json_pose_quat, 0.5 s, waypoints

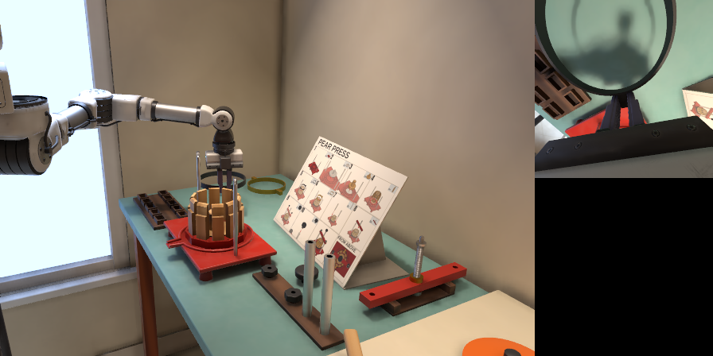R 786 152 859, 1 1 -100, 95 -33 1, 13. Base. Camera 228 -1065 1349, 48 82 -32, 87 -50 2
{"arm": {"position": [0.786, 0.152, 0.859], "rotation": [0.001, 0.814, 0.580, 0.006], "gripper": 0.013}, "base": [0.000, 0.000, 0.000]}

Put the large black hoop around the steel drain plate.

{"arm": {"position": [0.742, 0.043, 0.951], "rotation": [0.000, 0.936, 0.352, 0.004], "gripper": 0.000}}
